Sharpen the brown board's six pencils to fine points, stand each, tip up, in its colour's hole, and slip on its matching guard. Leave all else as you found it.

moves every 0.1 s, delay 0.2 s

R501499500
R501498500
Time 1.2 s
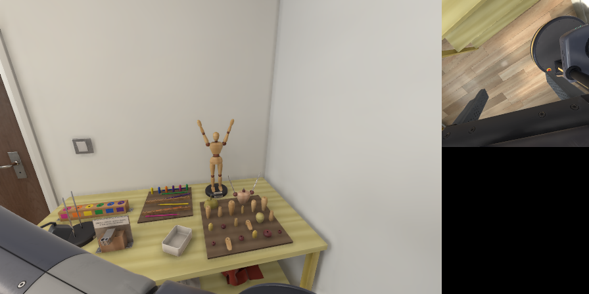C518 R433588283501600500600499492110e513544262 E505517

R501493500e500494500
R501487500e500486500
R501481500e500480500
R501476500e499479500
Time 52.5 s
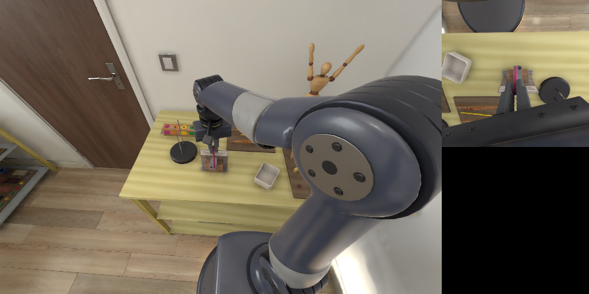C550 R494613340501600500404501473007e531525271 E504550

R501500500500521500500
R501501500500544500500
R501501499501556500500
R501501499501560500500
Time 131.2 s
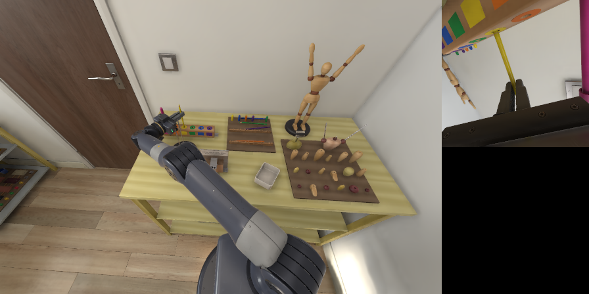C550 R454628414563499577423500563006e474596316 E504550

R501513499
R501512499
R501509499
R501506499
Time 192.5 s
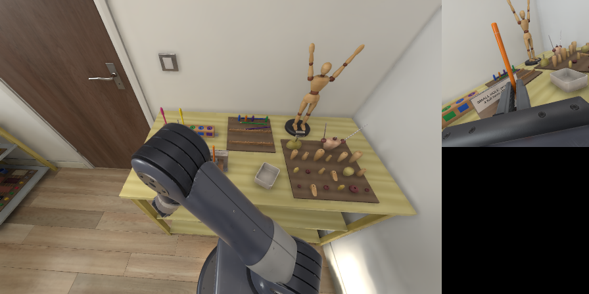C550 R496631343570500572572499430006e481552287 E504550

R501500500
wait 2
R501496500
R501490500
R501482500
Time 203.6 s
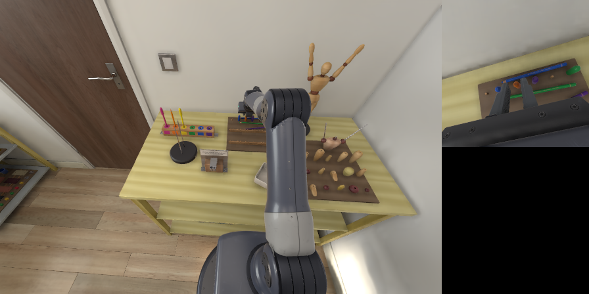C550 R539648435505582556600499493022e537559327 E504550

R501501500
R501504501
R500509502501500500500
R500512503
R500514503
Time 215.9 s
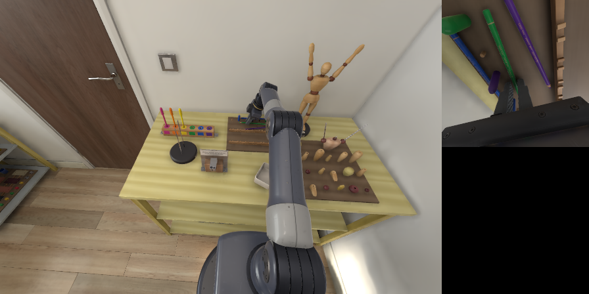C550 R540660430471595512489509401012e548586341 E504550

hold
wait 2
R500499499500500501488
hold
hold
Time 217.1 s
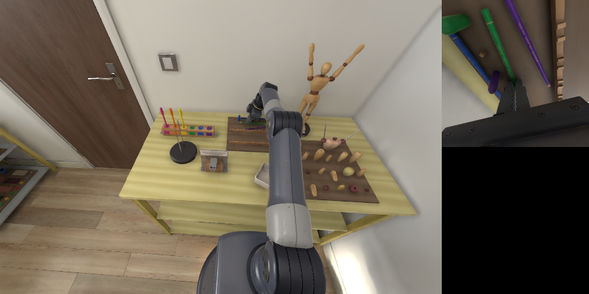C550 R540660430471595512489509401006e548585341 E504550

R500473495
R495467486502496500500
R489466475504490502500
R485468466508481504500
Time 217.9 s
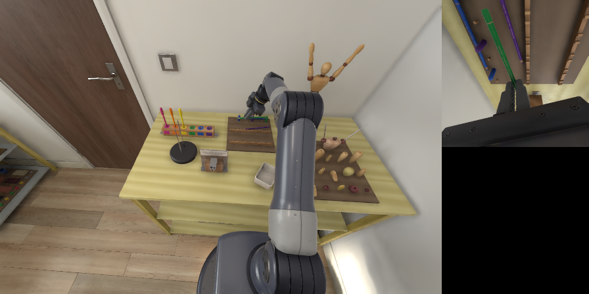C550 R532639414461591515522525406006e547556324 E504550

R481480462524464506500
R481481462526465505500
R481482462526467505500
R481483462528468505500
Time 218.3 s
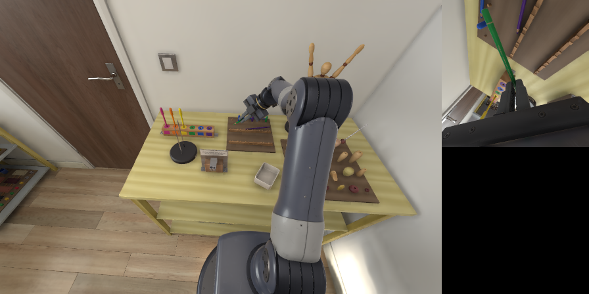C550 R522629396442579518564558450006e546543311 E504550

R482483462529470505500
R482483462531471505500
R482484462532472504500
R482486462533474504500
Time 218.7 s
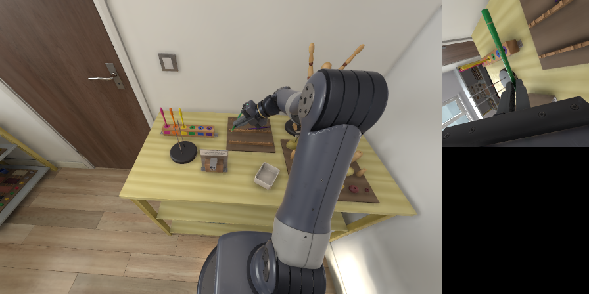C550 R515623382429568520569572502006e546535299 E504550

R481487462534476504500
R482488462535478503500
R482490461536479503500
R482492461536481503500
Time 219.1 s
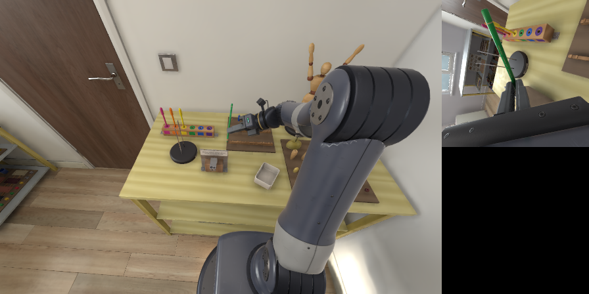C550 R506617366418552522554559560006e544530289 E504550

R482496461535483503500
R482506460531486503500
R483517462526490503500
R489526475516494501500
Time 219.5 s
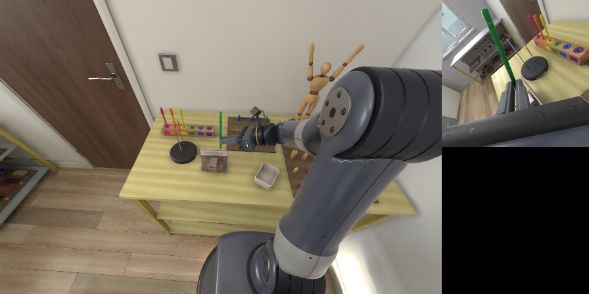C550 R498614349410536523531519593006e543528283 E504550

R496529489507497500500
R499523496
R500512499
hold
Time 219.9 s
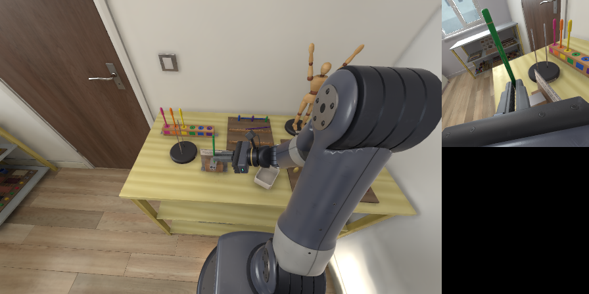C550 R494625340407530523524500597006e544532293 E504550

hold
hold
hold
hold
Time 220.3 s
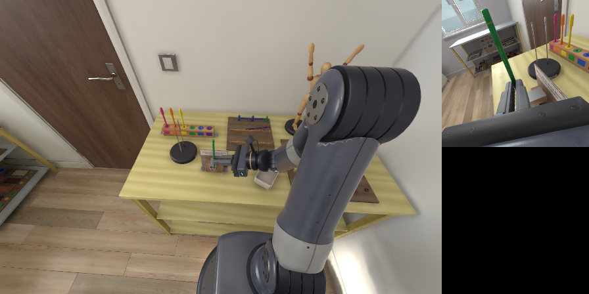C550 R494627340407530523524500597006e544532294 E504550

R501500500
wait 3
R500501500
R500504500
R500505500
R500505500
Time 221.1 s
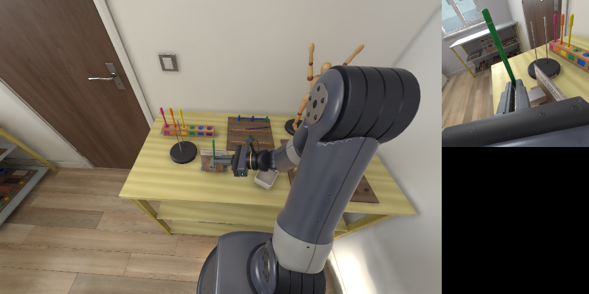C550 R494628340407530523524500597006e544533295 E504550

R500506499
R500506499
R501505500
R501505500
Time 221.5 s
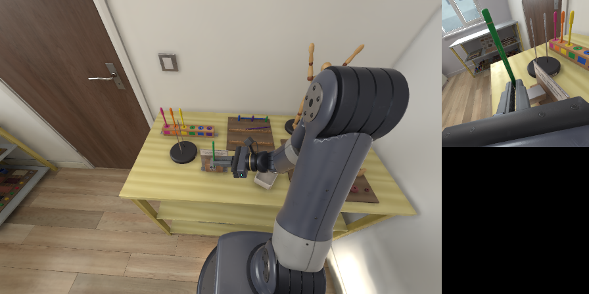C550 R493630340407530523524500597006e544534298 E504550

R500506499
R500506499
hold
R501501499
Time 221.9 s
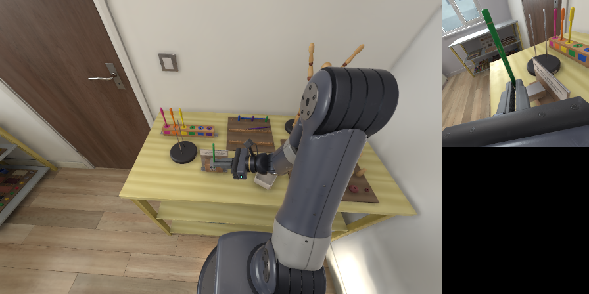C550 R493633340407530523524500597006e545536301 E504550

hold
hold
hold
R500500500500500500510
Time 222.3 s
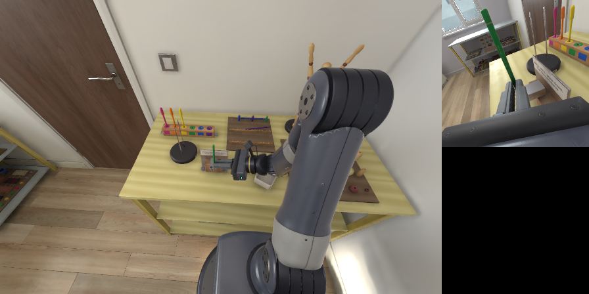C550 R494634340407530523524500597006e545536301 E504550

R500500500500500500508
hold
hold
R501499499499498498506
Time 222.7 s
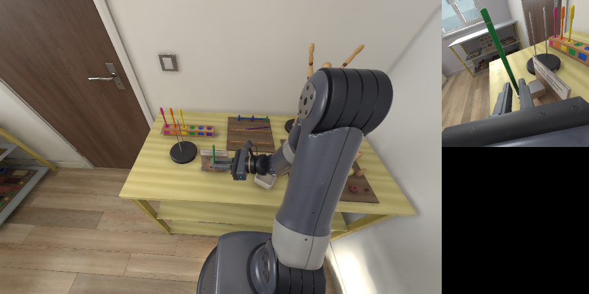C550 R493634340407530523524500597016e545536301 E504550

R501497499499493495500
R500494499499485491500
R501491500499476486500
R502489500501470482500
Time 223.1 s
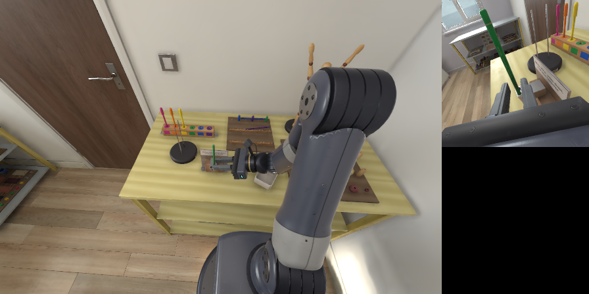C550 R494633340408535515516500599022e544534298 E504550

R502487501503465479500
R501487500506463478500
R500487500510461478500
R500486499513460480500
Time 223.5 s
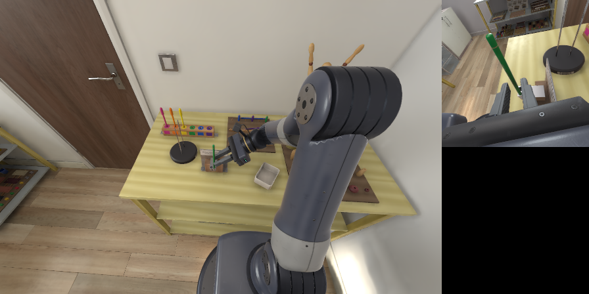C550 R494628340424560475469500595022e538533296 E504550

R500485500517457481500
R500484499522455483500
R500484499526453486500
R501484498527454491493
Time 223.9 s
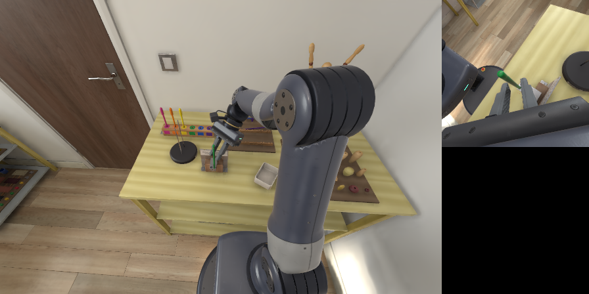C550 R494622341469585458419500559022e529532292 E504550

R501485498527455496500
R501487498524461499500
R501491498517473501500
R501494499510484502500
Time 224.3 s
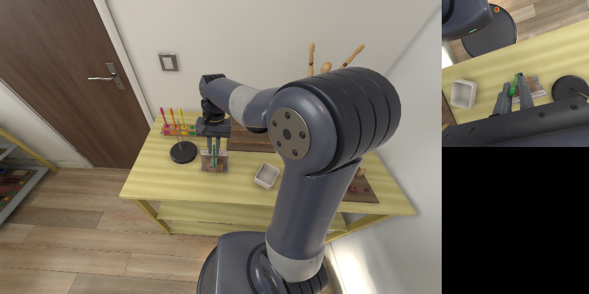C550 R494615340501599487400500493015e529526276 E504550

R501497500504493501500
hold
hold
R501500499
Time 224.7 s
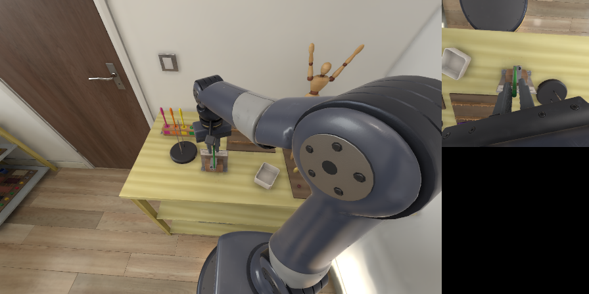C550 R494613340501600500404501472015e531525271 E504550

hold
R501500499
R502500499500501501485
hold
R501500500500500500500
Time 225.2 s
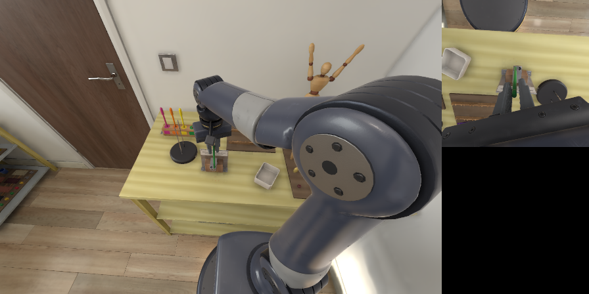C550 R494614340500600500404500473007e531525271 E504550

hold
R501501500500511500500
R501502499500535500500
R501502500500553500500
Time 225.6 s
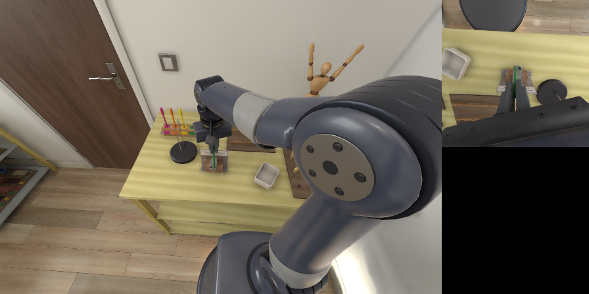C550 R494614340500600500402500480006e531525271 E504550

R501502500500559500500
R501502500500560500500
R501502499500560499500
R501502499500560499500
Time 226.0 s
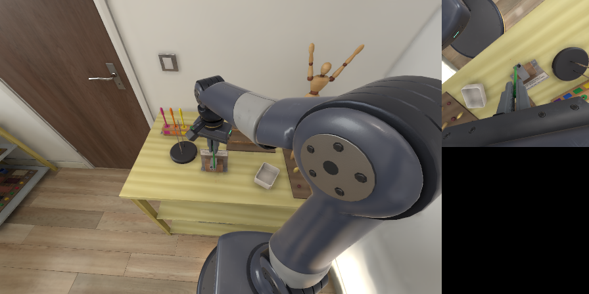C550 R494614340500600500419500559006e531525271 E504550

R502502499500561500500
R502502500500560500500
R501502500500561500500
R501502499500560500500
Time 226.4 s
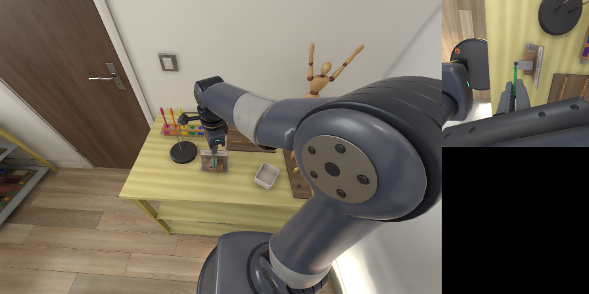C550 R494614340501600501496499600006e531525270 E504550

R501502499500560500500
R502502500500560500500
R502502500500560499500
R502502500500560499500
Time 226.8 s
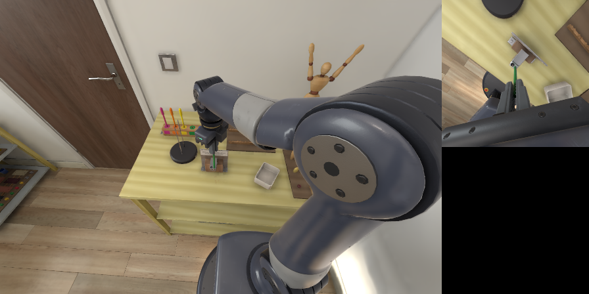C550 R494614340501600500576499565006e531525271 E504550

R502502499500561499500
R502502499500561499500
R502502499500561499500
R502502500500560499500
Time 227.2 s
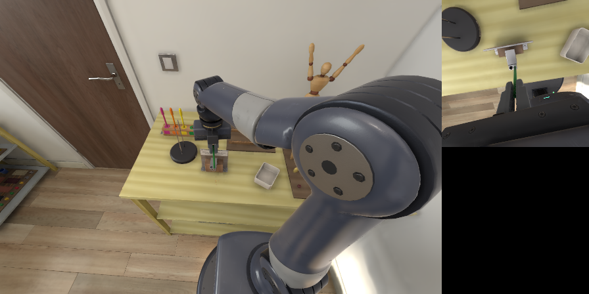C550 R494614340501600500596499471006e531525271 E504550

R502502500500561499500
R502502499499561499500
R502502499499561499500
R502502499499561499500
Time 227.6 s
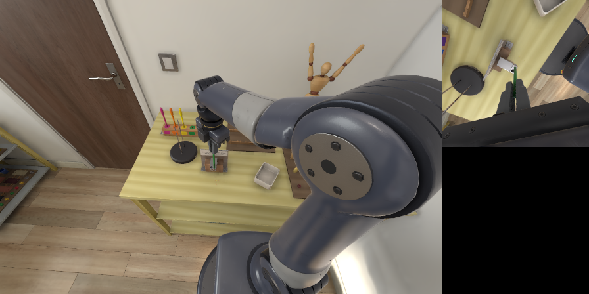C550 R494614340501600500548499412006e531525271 E504550

R502502498500561500500
R501502498500560500500
R501502499499560500500
R501502499499548500500
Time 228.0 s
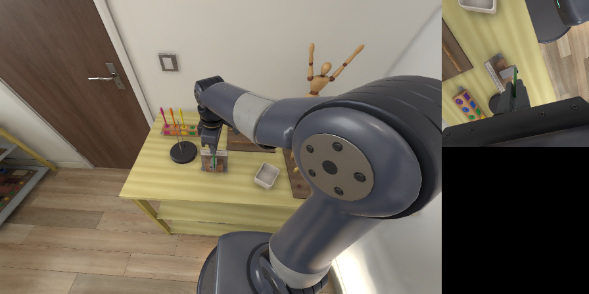C550 R494614340500600500459500409006e531525271 E504550

R501502499499526500500
hold
hold
R501500500500500500500
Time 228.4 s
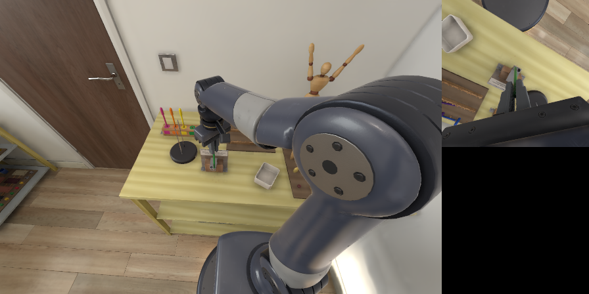C550 R494614340500600499424500435006e531525271 E504550

hold
hold
hold
hold
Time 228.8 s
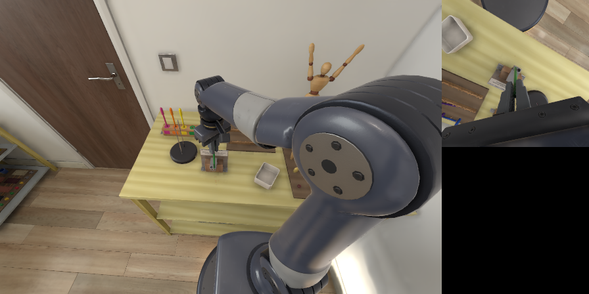C550 R494614340500600499424500435006e531525271 E504550

R501500499500500500510
R501500499500500500508
hold
R500499500
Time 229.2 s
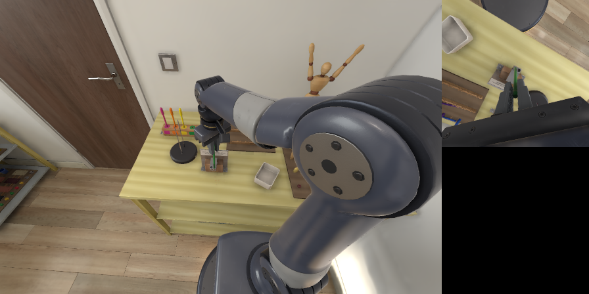C550 R495614340500600499424500435016e531525271 E504550

R500499500500489500500
R501500500500466500500
R501500500500447500500
R501500500500440500500
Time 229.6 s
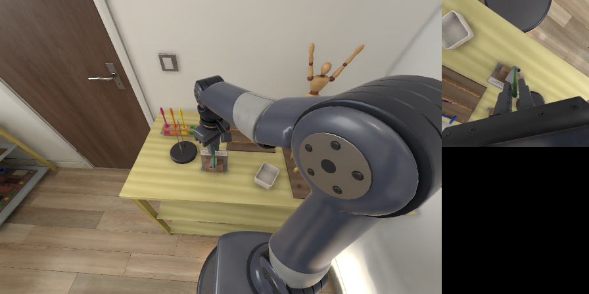C550 R494614340501600499441500419014e531525271 E504550

R501499500500441500500
R501499499500441500500
R501499499500441500500
R501500500500440501500
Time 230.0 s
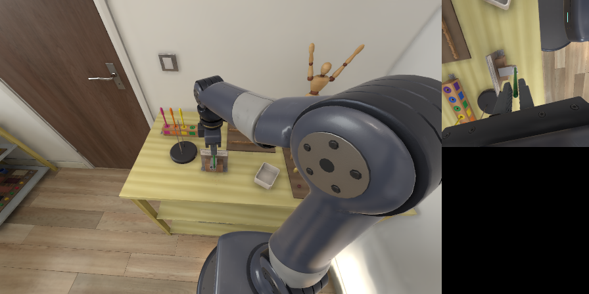C550 R494614340501600499526499404014e531525271 E504550

R501500500500440501500
R501499500500441500500
R501499499500441500500
R500500499500440500500
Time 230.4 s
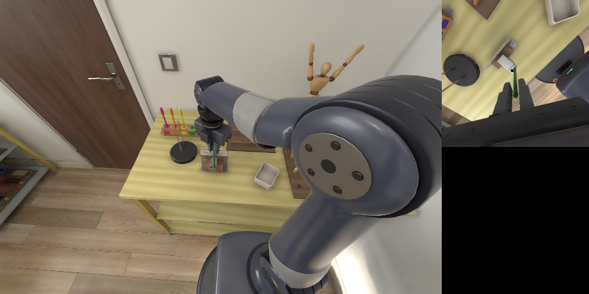C550 R495614340501600500596499471014e531525271 E504550

R501500500500440500500
R501500500500440500500
R501499500500441500500
R501499499500441500500
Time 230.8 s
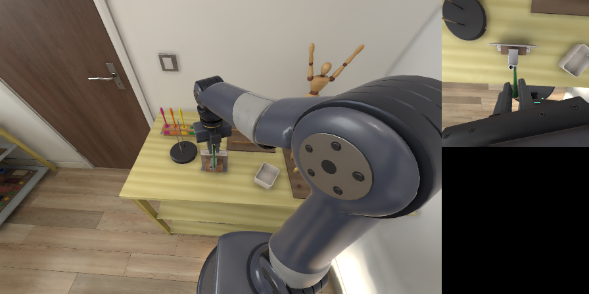C550 R495614340501600500582499557014e531525271 E504550

R501499500500440500500
R501500500500439500500
R500500500500441500500
R500499499500441500500
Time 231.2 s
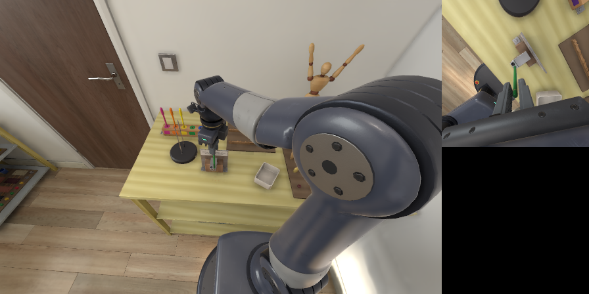C550 R495614340501600500517500599014e531525271 E504550

R501499499500440500500
R501499500500441500500
R501500500500440500500
R501500500500440500500
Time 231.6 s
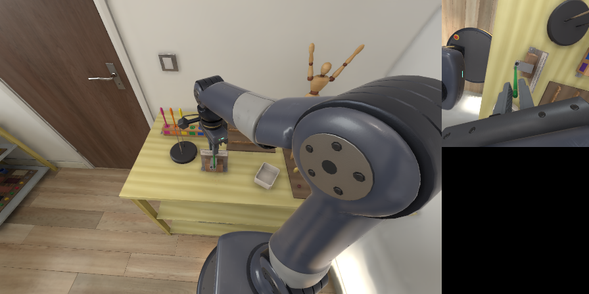C550 R494614340501600500426501567014e531525271 E504550

R501499499500440500500
R501499499500440501500
R501499499500451501486
R501500500500474500500
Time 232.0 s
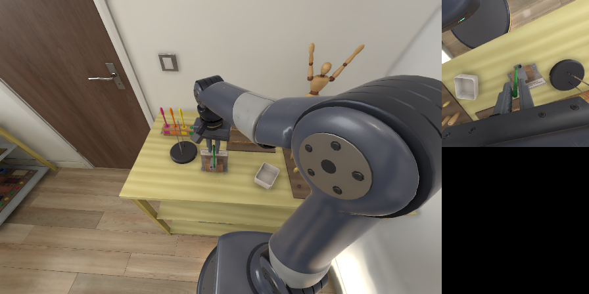C550 R494614340500600499401500486014e531525271 E504550

hold
hold
R501500500500512500500
R501501500500535500500
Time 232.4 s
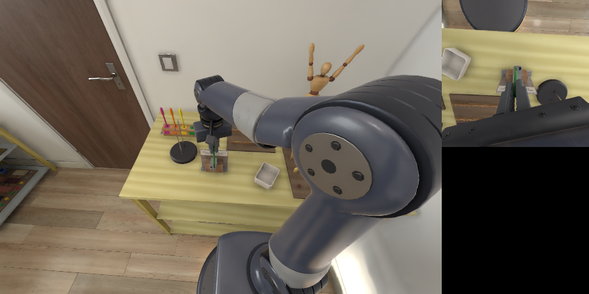C550 R494614340501600499404500473006e531525271 E504550

R501502500500552500500
R501502500501559499500
R501502500500560499500
R501502499500560499500
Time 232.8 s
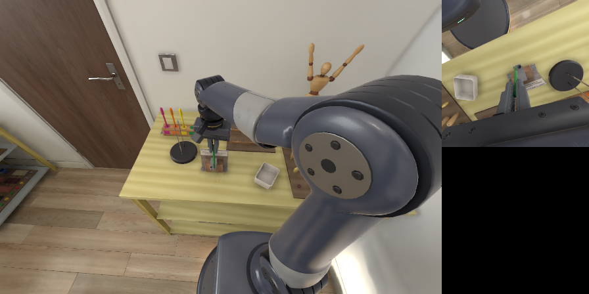C550 R494614340500600500408500539006e531525271 E504550

R501502499500561500500
R501502499500560500500
R501502500500560500500
R501502500500560499500
